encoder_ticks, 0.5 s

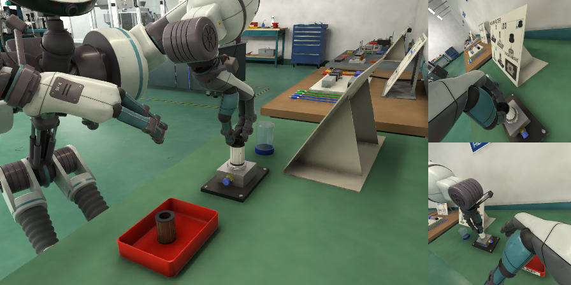R joints 149 70 -99 139 105 -36 59, 505 -43 202, -31 65 -69, 90 43 0, 119, tips 22 -14 152, 30 130 154, 6 130 154. L joints -10 142 54 127 106 -103 166, 563 214 124, 0 0 -100, 4 -100 0, 18, tips 21 -39 153, 34 -78 155, 9 -77 154. Torso joints 278. Camera 1020 -345 393, -64 68 -37, 73 68 -2
3743,2843,918,3631,3240,1643,2719,119,22,-14,152,30,130,154,6,130,154,1939,3661,2666,3499,3259,877,3940,18,21,-39,153,34,-78,155,9,-77,154,278

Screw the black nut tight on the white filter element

3743,2843,919,3630,3243,1642,2717,119,22,-13,152,30,130,154,6,130,154,1965,3524,2685,3635,2972,999,3467,3,23,-50,149,33,-71,152,8,-73,152,277
